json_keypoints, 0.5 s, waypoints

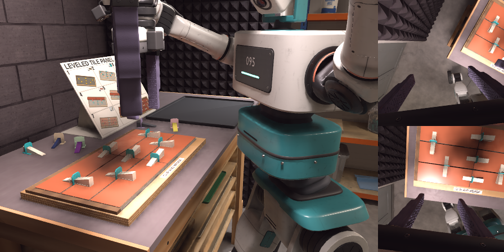R 416 49 1115, -1 0 -100, -59 -81 0, 80. L 458 268 1192, 0 0 -100, 0 -100 0, 128. Base. Camera 475 685 1277, -23 -92 -31, -97 24 -1
{"right": {"points": [416.4, 48.7, 1234.8, 445.2, 89.8, 1114.8, 386.3, 8.7, 1114.8]}, "left": {"points": [457.4, 267.8, 1312.1, 457.6, 193.7, 1192.1, 457.4, 341.7, 1192.0]}, "base": [0.0, 0.0, 0.000]}

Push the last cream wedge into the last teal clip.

{"done": true}
